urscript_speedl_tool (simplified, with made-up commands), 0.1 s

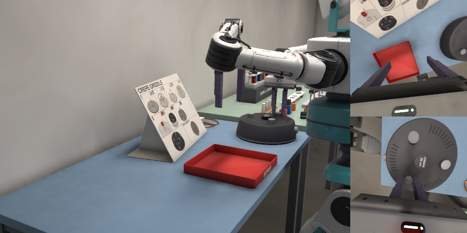R 463 408 1652, 0 100 0, -87 0 49, 29. L 197 286 1342, 0 100 0, 66 0 75, 128. Base. Camera 502, 0 25 97, 100 0 0

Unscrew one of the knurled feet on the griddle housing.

right: speedl(in_tool([0.000, 0.000, 0.000, 0.00, 0.00, -1.08]), a=5)
right: rq_move(255)
left: speedl(in_tool([0.000, 0.000, 0.000, 0.00, 0.00, 0.00]), a=5)
left: rq_move(0)
set_base([0.000, 0.000, 0.00])
